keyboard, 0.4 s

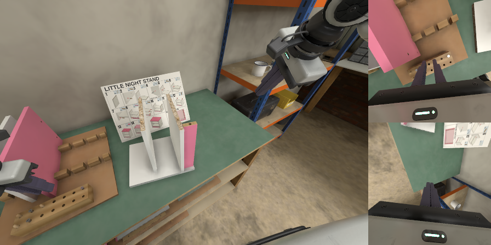R 249 224 387, 2 87 49, -19 -47 86, 0. L -455 454 168, -4 99 17, 97 0 23, 22. Base. Head -15 43. Camera 586, 0 69 73, 100 0 0

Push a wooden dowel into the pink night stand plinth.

R> z5 L> a25 f32 s23 q1
